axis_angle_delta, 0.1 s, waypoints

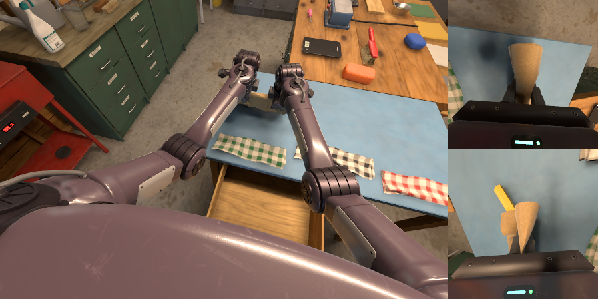R 713 -42 951, 31 0 -95, -95 0 -31, 4. L 713 90 969, 31 0 -95, 95 0 31, 26. Base. Camera 124 18 1517, 49 14 -86, 27 -96 0

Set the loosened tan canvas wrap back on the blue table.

right position: -0.2 -0.1 -0.4; rotation: 0.45 0.89 0.01 0.8; gripper: 0.3
left position: -0.1 0.4 -0.6; rotation: 0.17 -0.68 0.72 0.8; gripper: 1.9
base: 0.0 0.0 0.0
